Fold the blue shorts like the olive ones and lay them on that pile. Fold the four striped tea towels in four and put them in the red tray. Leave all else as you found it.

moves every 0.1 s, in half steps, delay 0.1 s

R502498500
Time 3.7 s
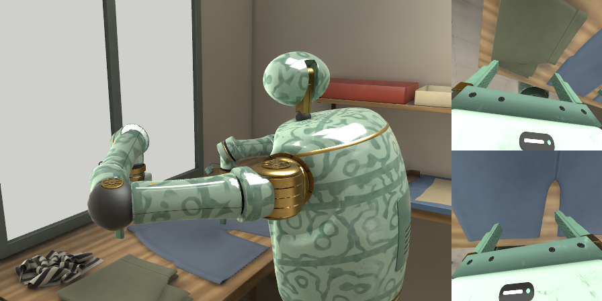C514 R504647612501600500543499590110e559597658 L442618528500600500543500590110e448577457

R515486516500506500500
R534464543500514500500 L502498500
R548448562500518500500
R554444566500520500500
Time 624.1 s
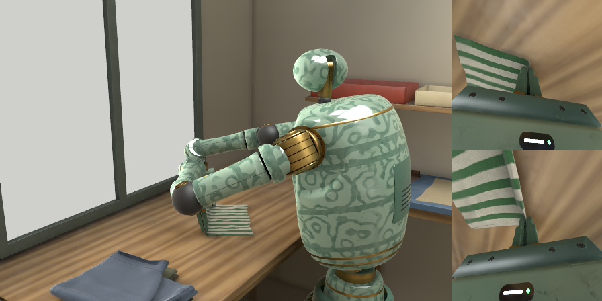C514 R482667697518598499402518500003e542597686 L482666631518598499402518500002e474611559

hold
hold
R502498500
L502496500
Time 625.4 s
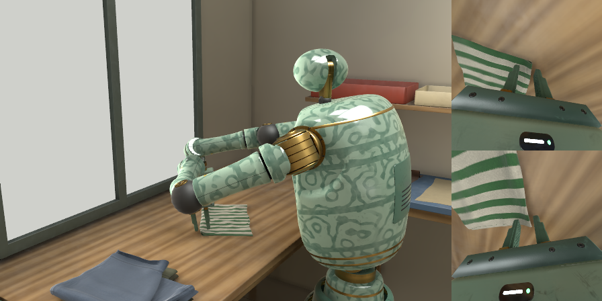C514 R480667698515599500401515500028e542596687 L480665631515599500401515500030e474610559

R488490498500500510500 L488490500500500510500
R488486498498500512505 L488484500500500512505
R494458500498500514500 L494458500500500514500
R502434500500500514500e534464567 L502436500498500514500
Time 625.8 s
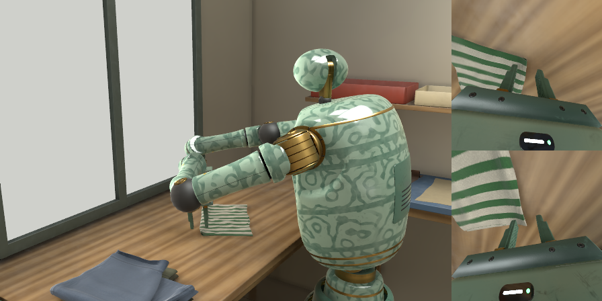C514 R477665698507600499400507500039e544595691 L477662631507600500400507500038e473608559

R506446500500500510500 L504448498498500510500
hold
hold
L500500500
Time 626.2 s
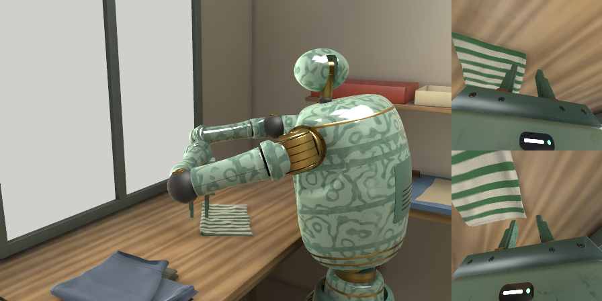C514 R477655698500600500400500500039e549590701 L477653631500600499400500500038e471602559

R506496498500502500503 L502496502500498500503
R524486491500514500500 L498486510500486500500
R543478484500528500500 L495478516500472500504
R557472480500536500500 L495472520500466500500
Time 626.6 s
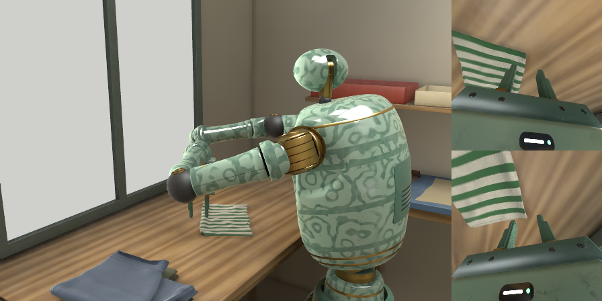C514 R479654697500600500400500504042e550590703 L477653632500600499400500496041e471602560

R559472478498536498500 L495472522500464500500
R559472478498536498500 L493472520500464500500
R559472478498536498504 L491472520500464500503
R557470478500536498500 L493470522500466500500
